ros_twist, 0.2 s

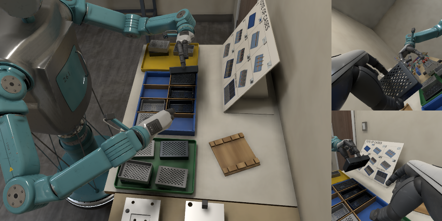R 520 -209 178, -8 70 -71, 89 37 26, 42, tips 15 7 125, 15 85 126, 6 44 75. L 577 16 194, 9 -75 -66, -4 66 -75, 41, tips 16 -8 124, 15 -83 126, 7 -45 62. Base. Camera 647 -716 826, -13 63 -76, 99 11 -8

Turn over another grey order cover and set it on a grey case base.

right_twist: {linear: {x: -0.068, y: -0.109, z: -0.072}, angular: {x: -0.65, y: -0.04, z: -0.08}}
right_gripper: {position: 0.042}
right_thumb: {thumb_x: 0.000, thumb_y: 0.000, thumb_z: 0.000}
right_index: {index_x: 0.000, index_y: 0.000, index_z: 0.000}
right_middle: {middle_x: 0.000, middle_y: 0.000, middle_z: 0.000}
left_twist: {linear: {x: -0.005, y: 0.017, z: -0.067}, angular: {x: 0.67, y: 0.05, z: -0.08}}
left_gripper: {position: 0.026}
left_thumb: {thumb_x: 0.000, thumb_y: 0.000, thumb_z: 0.000}
left_index: {index_x: 0.000, index_y: 0.000, index_z: 0.000}
left_middle: {middle_x: 0.000, middle_y: 0.000, middle_z: 0.000}
cmd_vel: {linear: {x: 0.000, y: 0.000}, angular: {z: 0.00}}
